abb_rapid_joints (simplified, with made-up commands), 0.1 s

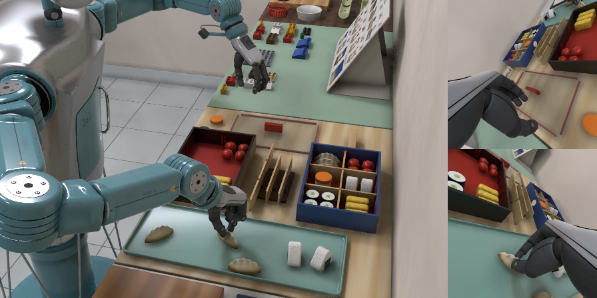R joints 106 70 -107 118 77 -40 11, 498 -251 836, 0 0 -100, 76 66 0, 0, tips 15 36 124, 17 56 125, 6 44 69. L joints 97 68 -81 112 87 -57 5, 529 259 911, 0 0 -100, -77 64 0, 40, tips 15 -20 124, 21 -74 125, 4 -74 125. Torso joints 203. Base. Camera 550 -1079 1590, -6 83 -55, 100 6 -1
T_ROB_R: MoveAbsJ [105.7,70.2,-106.9,118.1,77.2,-40.2,11.2], v10, fine, tool0;
T_ROB_R: g_MoveTo 0.0;
T_ROB_R: Set_thumb [15.2,36.3,124.2];
T_ROB_R: Set_index [16.6,55.9,125.5];
T_ROB_R: Set_middle [6.2,43.7,68.7];
T_ROB_L: MoveAbsJ [96.9,68.1,-81.3,112.0,86.5,-56.8,4.6], v10, fine, tool0;
T_ROB_L: g_MoveTo 39.7;
T_ROB_L: Set_thumb [15.2,-19.5,124.2];
T_ROB_L: Set_index [21.0,-74.2,125.5];
T_ROB_L: Set_middle [4.3,-74.3,125.1];
Set_torso [202.5];
Set_base [0.0,0.0,0.0];

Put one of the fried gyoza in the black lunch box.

T_ROB_R: MoveAbsJ [107.3,70.6,-105.7,118.9,78.6,-42.7,11.0], v80, fine, tool0;
T_ROB_R: g_MoveTo 0.6;
T_ROB_R: Set_thumb [15.3,40.1,123.3];
T_ROB_R: Set_index [16.9,51.7,124.2];
T_ROB_R: Set_middle [6.2,43.6,68.1];
T_ROB_L: g_MoveTo 39.8;
T_ROB_L: Set_thumb [15.3,-18.5,124.3];
T_ROB_L: Set_index [21.0,-74.1,125.5];
T_ROB_L: Set_middle [4.2,-73.7,125.0];
Set_base [0.0,-0.1,0.0];
